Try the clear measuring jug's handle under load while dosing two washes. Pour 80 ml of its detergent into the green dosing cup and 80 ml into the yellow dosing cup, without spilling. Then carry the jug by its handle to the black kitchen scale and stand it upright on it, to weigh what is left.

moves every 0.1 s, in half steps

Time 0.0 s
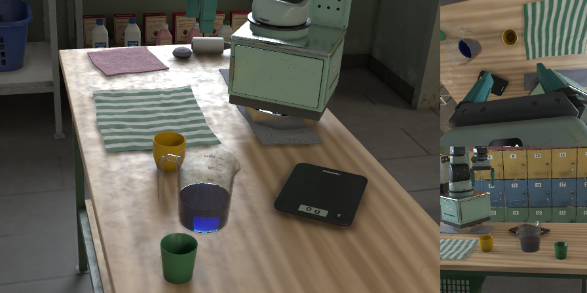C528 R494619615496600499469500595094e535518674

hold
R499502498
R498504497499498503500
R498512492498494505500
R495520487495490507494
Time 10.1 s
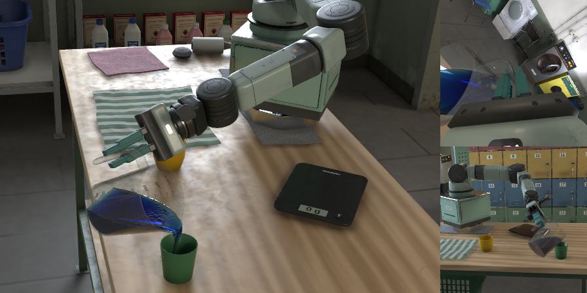C528 R457653523419529450452418530013e568612598

hold
hold
hold
hold
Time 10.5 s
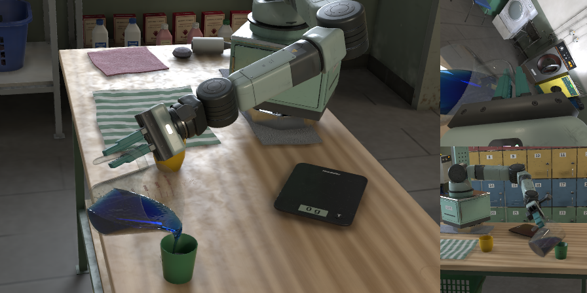C528 R457653523419529450452418530013e568612598

hold
hold
hold
hold
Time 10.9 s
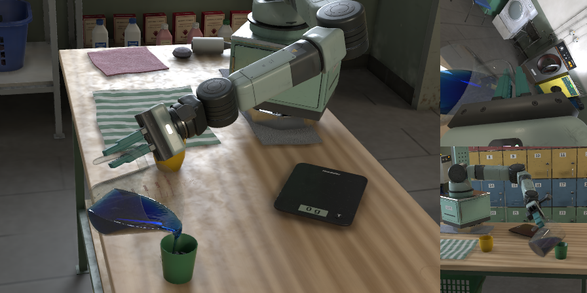C528 R457653523419529450452418530013e568612598

R500500500
R498502501499500498500
R495506503497500495500
R488514507492500486500
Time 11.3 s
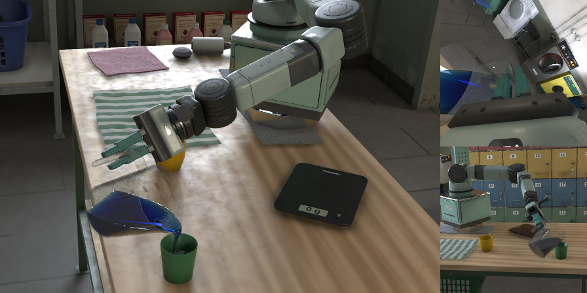C528 R456654523419531449449420531013e567612598

R483524510488500479500
R481530511485500474500
R479534512485500469500e449452492
R481530511484500468500e442442494
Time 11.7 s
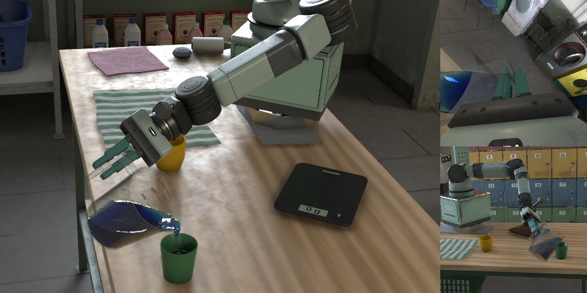C528 R452662525427541446434436539013e560605597

R483524510482500469500e438442496
R490518506485500474500
R493512504490500478500
R498506501493500488500
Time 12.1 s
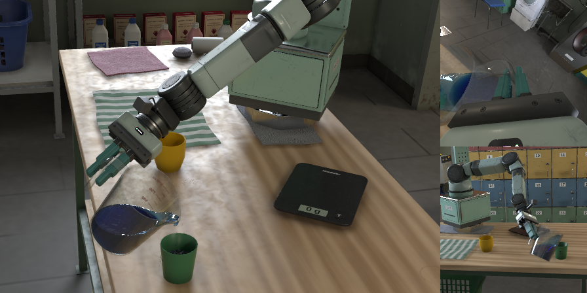C528 R450665527435548442425451544013e548595596

R498500501497500495500
R502500499498500497500
R499496498
hold
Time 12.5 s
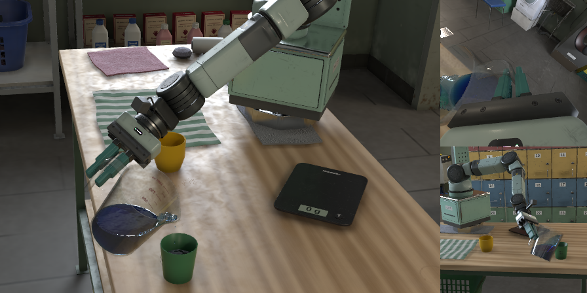C528 R449666527435549441424453545013e547594597

hold
hold
hold
hold
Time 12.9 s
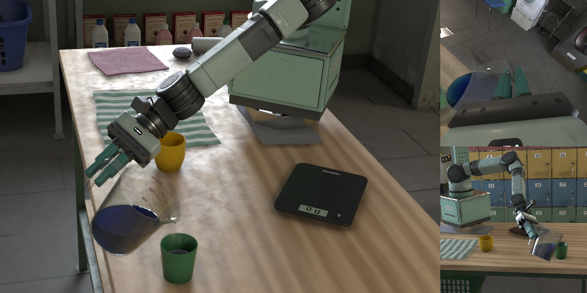C528 R449666527435549441424453545013e547594597

hold
hold
hold
hold
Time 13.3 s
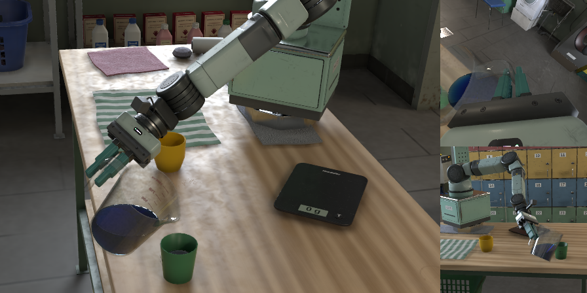C528 R449666527435549441424453545013e547594597

hold
hold
R501496506498502497500
R502496512498504497500
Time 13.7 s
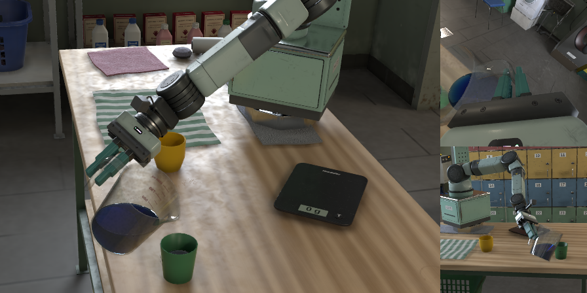C528 R449665527435549442424454546013e547593597

R505492529499508498500
R506488547500512500500
R509482569500518500500
R512478587498524501500
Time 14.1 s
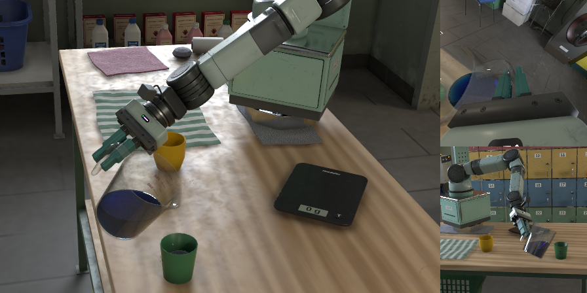C528 R451663540429549449430453554013e554591598

R515476597500526500500
R517476600500528500500
R520474606500530500500
R524474604501530502500
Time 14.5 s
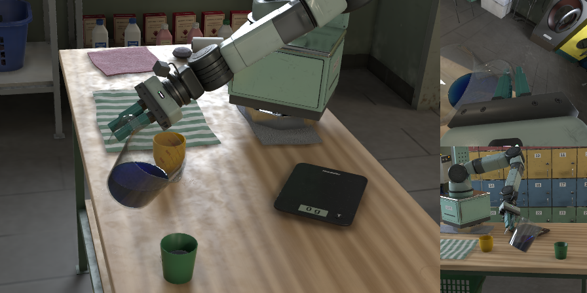C528 R455658559421548463441452565013e569588601

R524474604501532502500
R525474603500532500500
R529472605500532500500
R533472603500532500500
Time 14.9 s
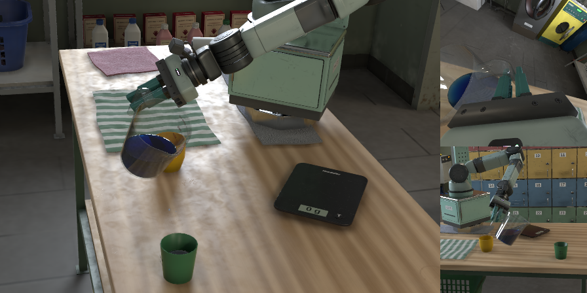C528 R462652585413548486460450577013e581585606

R533472601501532502500
R535472600501532502500
R536472601500534500500
R539476602500536500500e547502531
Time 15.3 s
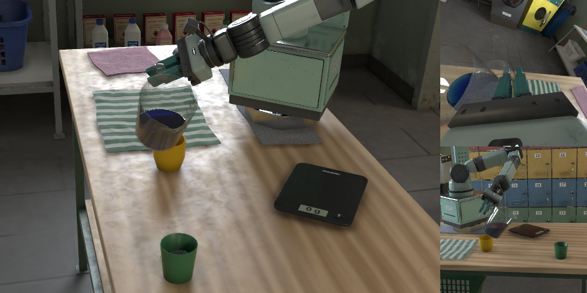C528 R470646607412547509481449584013e592582613

R542480600503536501500e549512530
R544486595503536501500e540508526
R544496595500536500500e533510523
R544508590500536500500e525516516
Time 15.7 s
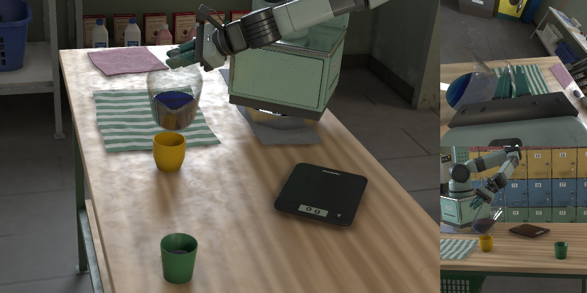C528 R478644625417547529500447585013e601584619

R544524587503536501500e520526507
R542540580503534501500e512534500
R538554568500530500500e502538492
R535558558500528500500e498538488
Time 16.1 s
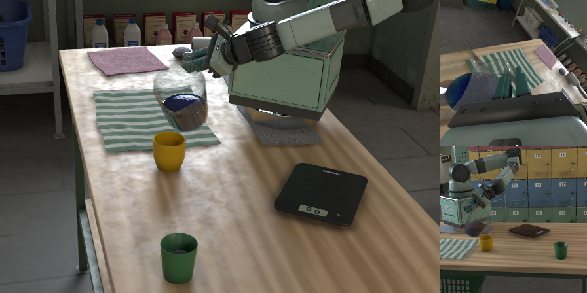C528 R488655644428546552523445580013e604591619

R528552546500522500500e492534486
R520542532500516500500e491526489
R512526521499510498500e492514491
R508512509497506499500e495506496
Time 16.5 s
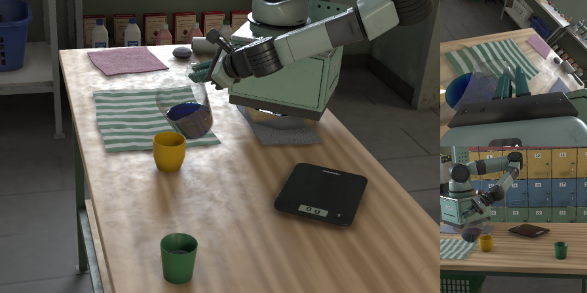C528 R492663650434546560531444577013e603598617

Re499502498
Re500500500
Re500500500
Re500500500
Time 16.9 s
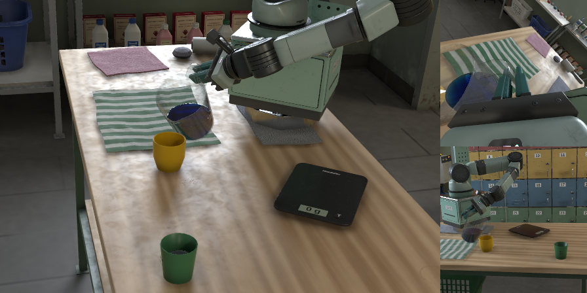C528 R492663651435546561532445577013e603598617

R500498500499500503500e500500500
hold
hold
hold
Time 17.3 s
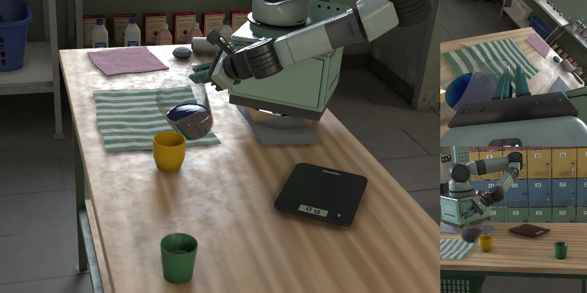C528 R492663651435545561533445577013e603598617

hold
hold
hold
hold
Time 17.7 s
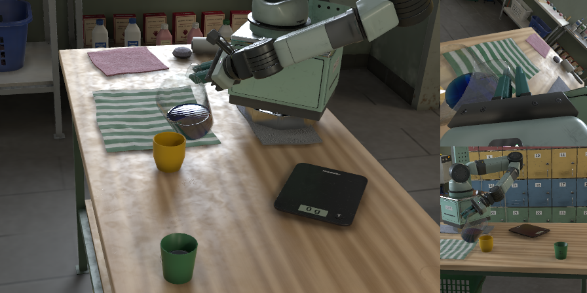C528 R492663651435545561533445577013e602598617

R499494498503500501500
R499490494506500499500
R497484490513500495500
R495476487521500493500
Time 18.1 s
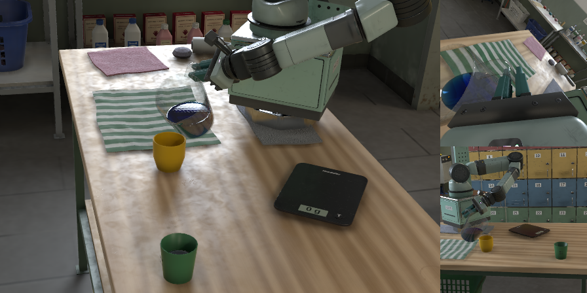C528 R492661650436542565531437571013e602598616

R495470482526500493500
R493468479526498493500
R492468477525498491500
R492470477525500491500e484506488
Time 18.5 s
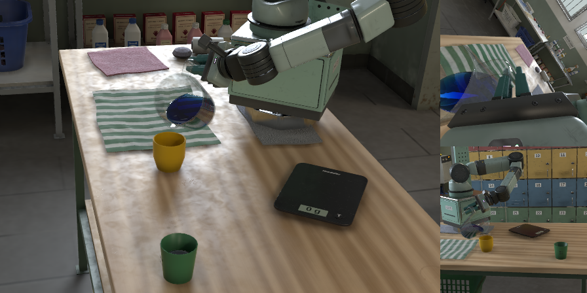C528 R491655646438534571526423559013e599598614

R493474479522500494500
R495478482517500497500
R497484490510500497500
R497492495505500497500
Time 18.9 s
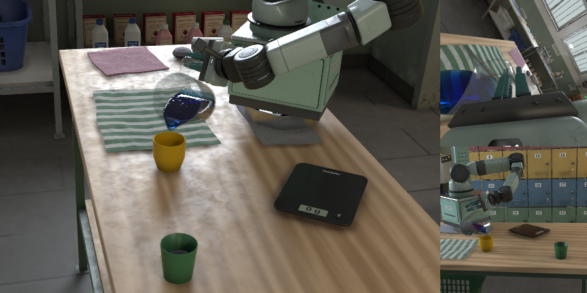C528 R489650642440526576522414547013e596599612

R498496497
hold
hold
hold
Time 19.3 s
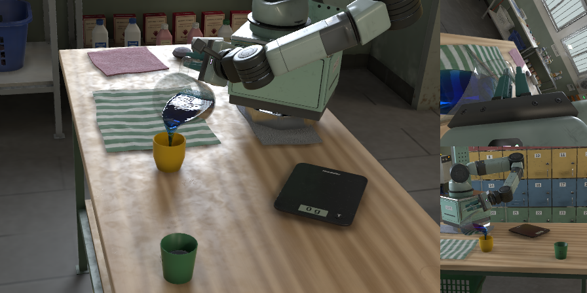C528 R489650642440526576521414546013e596599612

hold
hold
hold
hold
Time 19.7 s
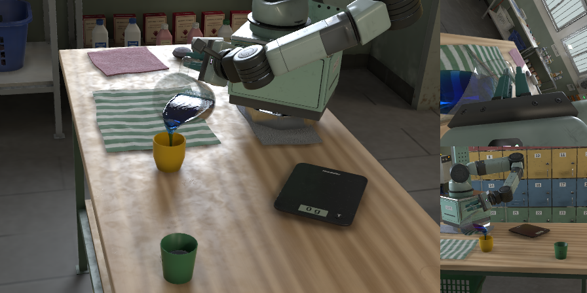C528 R489650642440526576521414547013e596599612

hold
hold
hold
hold
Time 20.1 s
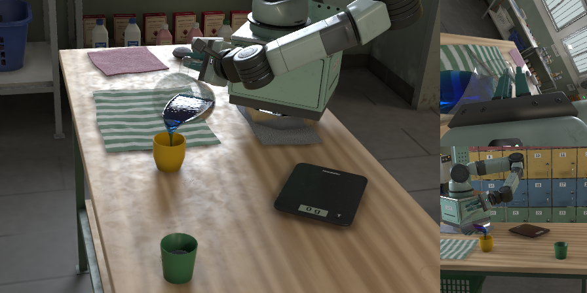C528 R489650642440526576521414547013e596599612

hold
hold
hold
R500498500503500501500
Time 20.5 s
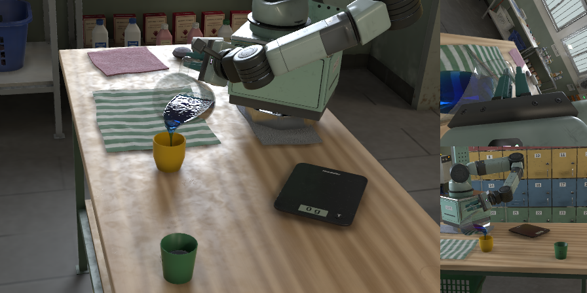C528 R489650642440526576522414546013e596599612

hold
R500498500500500500500
hold
hold
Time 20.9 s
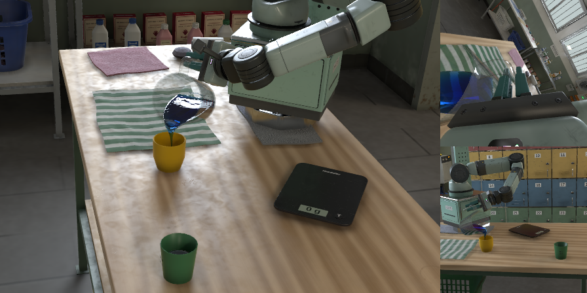C528 R489650642440525576521414546013e596599612

hold
hold
hold
R500500500498500501500
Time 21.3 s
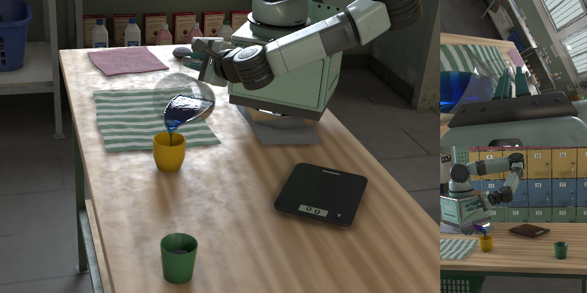C528 R489650642440525576521414546013e596599612

R501502502497500502500
R503506505493500504500
R505514513487500505500
R507522521481500506500
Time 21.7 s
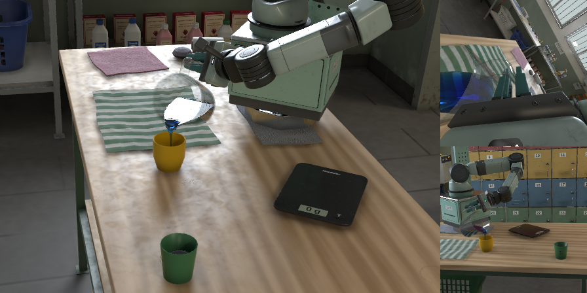C528 R490652643440528574523417551013e597599612

R509532525471500509500
R510536526467500511500e519500514
R509534525467500511500e520500516
R509530520467500511500e517496514
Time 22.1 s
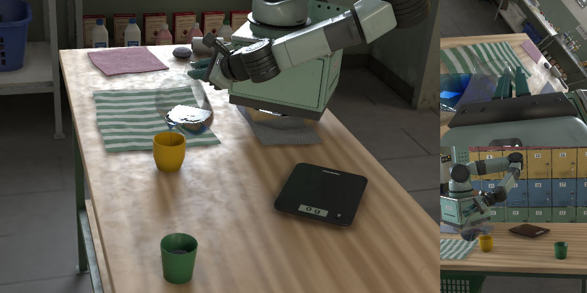C528 R492661649436541565530436570013e601599615

R508522514471500509500e510492510
R503514510479500507500
R503508505487500505500
R501504502
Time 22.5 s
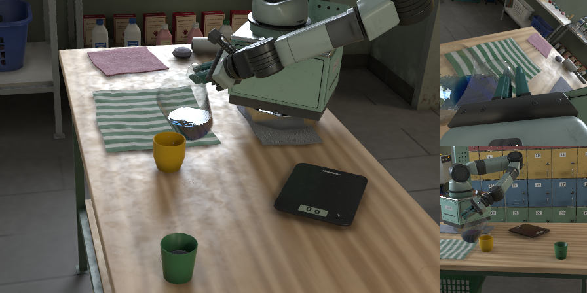C528 R493664651434546559533447578013e603597617

hold
R500498500498502501500
hold
hold
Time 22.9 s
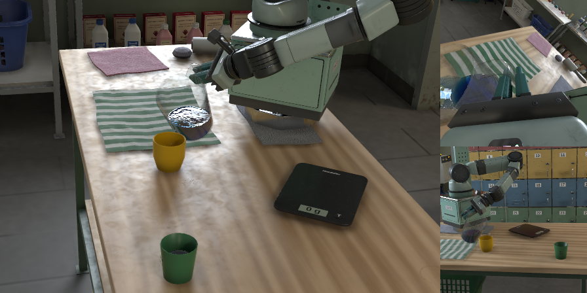C528 R493664651434546560533447578013e603597617

hold
hold
hold
hold
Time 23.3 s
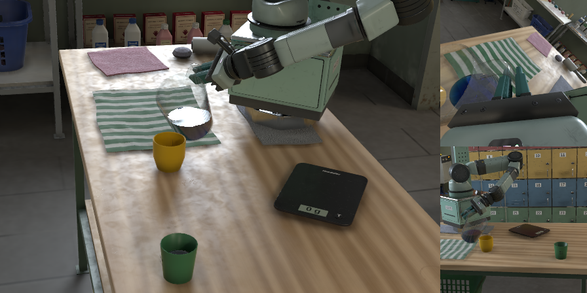C528 R493664651434546560533447578013e603597617

hold
hold
R498494497497498502500
R495488491497496502500
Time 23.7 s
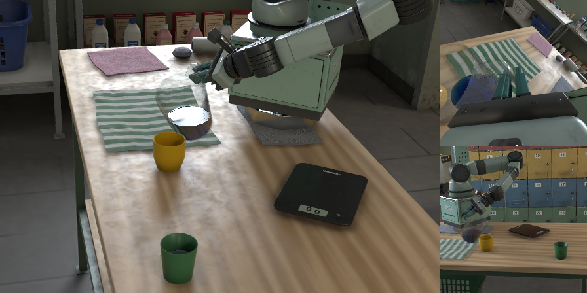C528 R492664651434546559533448579013e603597617

R490476483497492502500
R484462472496486500500
R475450459494480501500
R468444447493474504500e505464513
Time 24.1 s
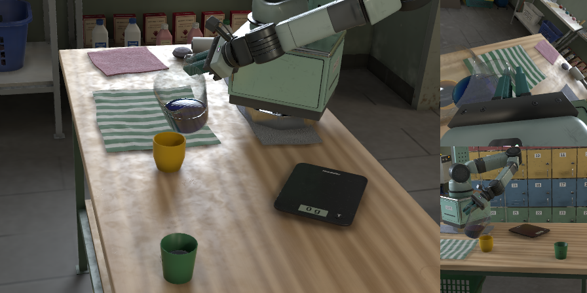C528 R489656645428548551525450583013e603590619

R465448433492470502500e502466512
R466458423492466502500
R469474416490464503500
R474490416489464501500
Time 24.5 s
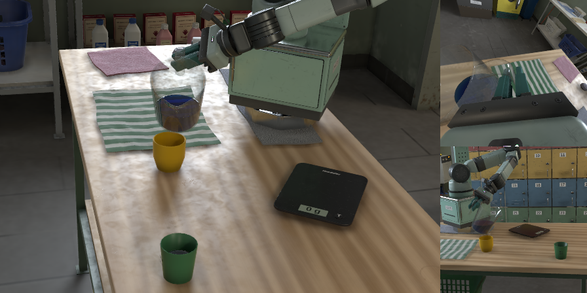C528 R480647627417549525501456590013e602583621

R480502415490462499500
R485508412490462499500
R492512413490464499500
R498516414489464497500
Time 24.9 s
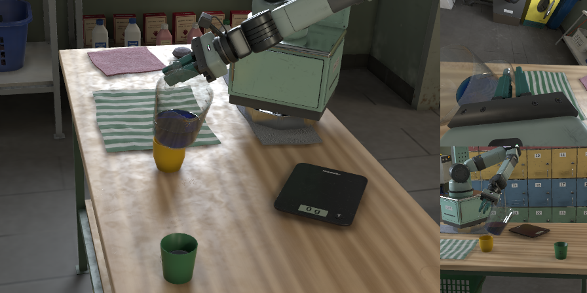C528 R477649610414551501478461589013e598578619

R505516415489462497500
R512516415491462496500e467472491
R517516420490464494500e465470490
R522514421490464494500e466476489
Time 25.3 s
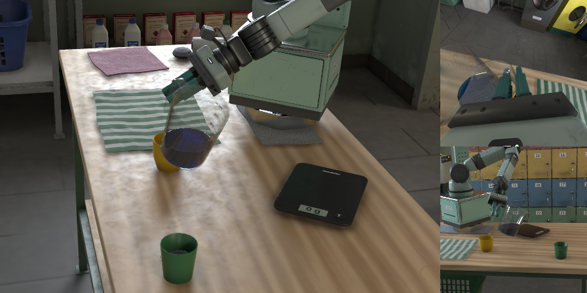C528 R479653591419552474453467582013e591573617

R529516424492462493500e467478491
R532516427492462493500e467482491
R539516430491464491500e469484490
R542516435492464491500e470486492
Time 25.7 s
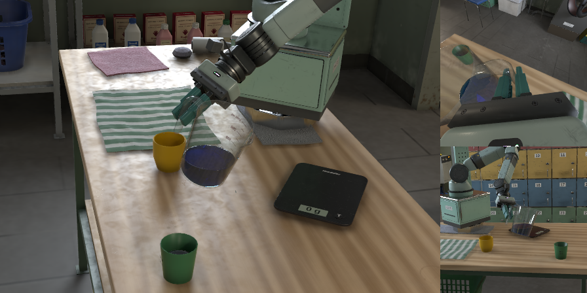C528 R486656575433554449430474566013e585570615

R546516442495464491500
R552516446495464491500
R557516450495462491500
R556516457495464491500
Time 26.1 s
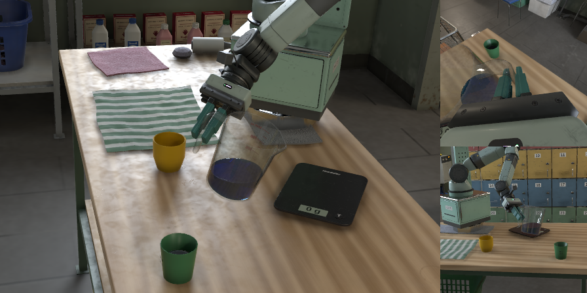C528 R497660562453555431413480544013e580569613

R559516462496464489500
R562516468496464489500
R563516474497464490500e472494491
R566516479499462489500e472496491
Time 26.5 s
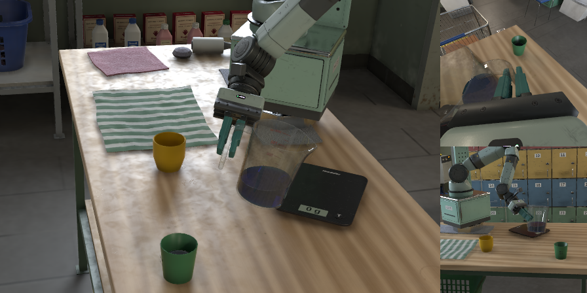C528 R511664555477556420403487519013e576569611

R566514486500462488500
R565516493500464488500
R565516498500464488500
R564516503501464490500
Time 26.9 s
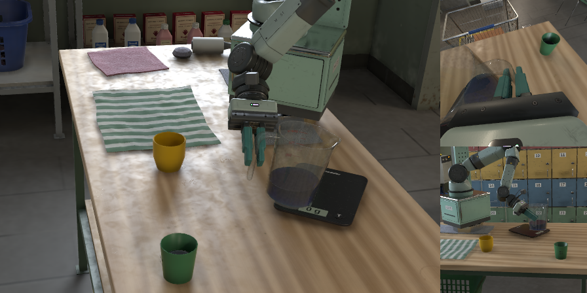C528 R525668553505557418401494490013e572570609

R561516511503464489500
R563514518503464489500
R559514524503462489500
R555516529503464489500
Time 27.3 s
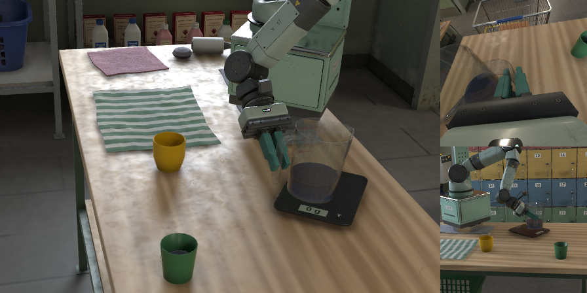C528 R540672557534557426409502459013e570573607

R549516530506468490500
R544516530507470492500
R535518526505476493500
R525520520503484494500
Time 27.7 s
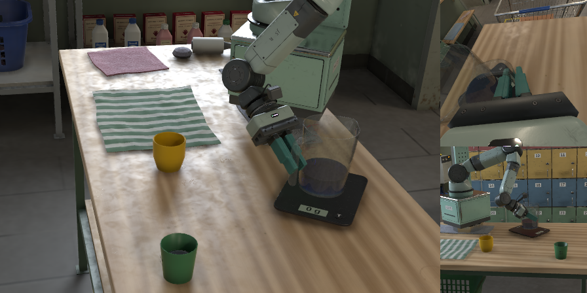C528 R549676563551558436419507442013e569577605

R513520511503490496500
R504522507
R502518503503498496500
R501512502
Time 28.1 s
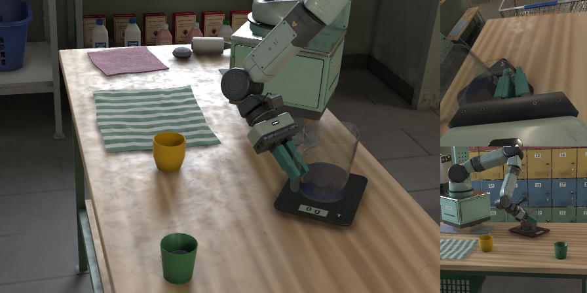C528 R551681564554557438421509439013e568581603

R500508500503500496500
hold
hold
hold
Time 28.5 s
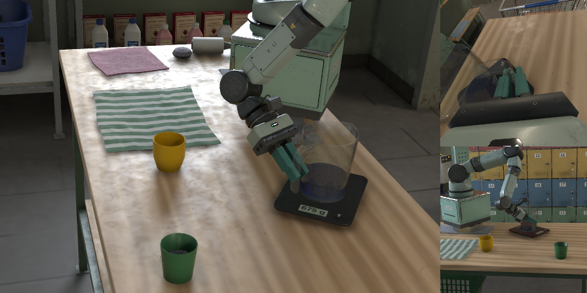C528 R551681564555557439421510439013e567582602

hold
hold
hold
hold
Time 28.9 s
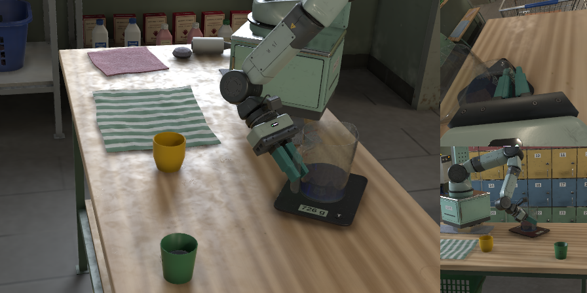C528 R551681564555557439421510439013e567582602

R500504500501500502517
hold
hold
hold
